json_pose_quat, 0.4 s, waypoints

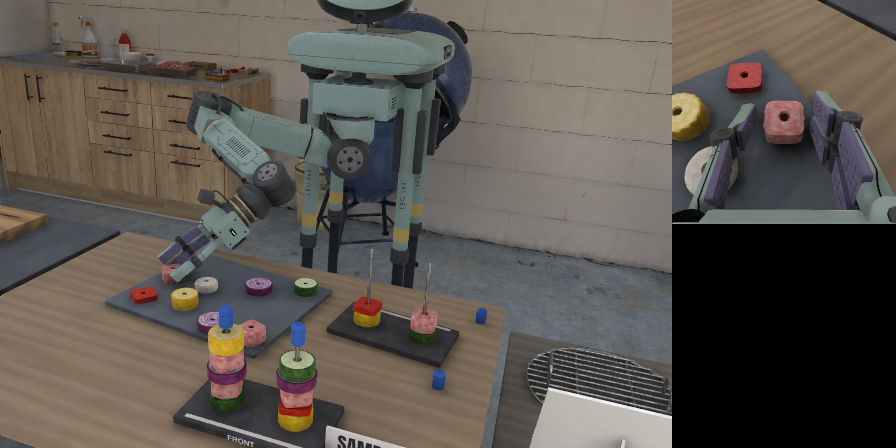R 785 -158 40, 60 -56 -58, -68 -73 1, 54. Base. Camera 1672 429 526, -89 -28 -35, -31 95 5
{"arm": {"position": [0.785, -0.158, 0.040], "rotation": [0.169, 0.828, -0.323, 0.427], "gripper": 0.054}, "base": [0.000, 0.000, 0.000]}

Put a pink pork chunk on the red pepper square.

{"arm": {"gripper": 0.033}}
